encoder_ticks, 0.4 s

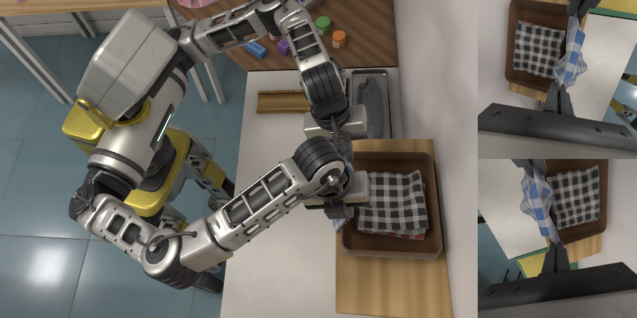R joints 115 16 -89 62 100 -97 -58, 556 -86 433, 23 4 -97, 94 25 23, 2. L joints 114 15 -86 72 99 -94 -18, 526 35 423, 26 -9 -96, -94 -24 -23, 3. Torso joints 445. Base. Camera 592 -376 1222, -30 38 -88, 92 34 -17
3357,2235,1031,2754,3185,946,1389,2,3342,2223,1066,2865,3171,981,1838,3,445,0,0,2048

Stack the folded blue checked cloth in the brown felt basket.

3348,2216,1010,2716,3176,996,1362,3,3332,2216,1050,2845,3131,1007,1825,0,446,0,0,2048
